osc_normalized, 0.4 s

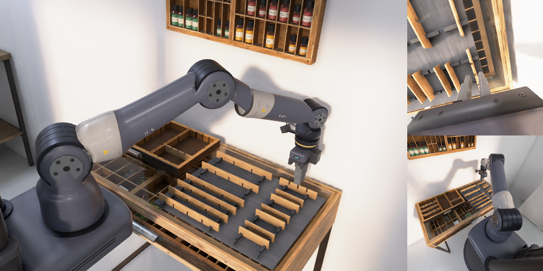R 621 -341 59, 0 0 -100, 100 -1 0, 17. Base. Camera -343 -670 780, 70 50 -51, 60 -80 3

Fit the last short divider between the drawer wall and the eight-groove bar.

[0.000, -0.003, -0.155, 0.000, 0.000, 0.000, 0.69, 0.000, 0.000, 0.000]
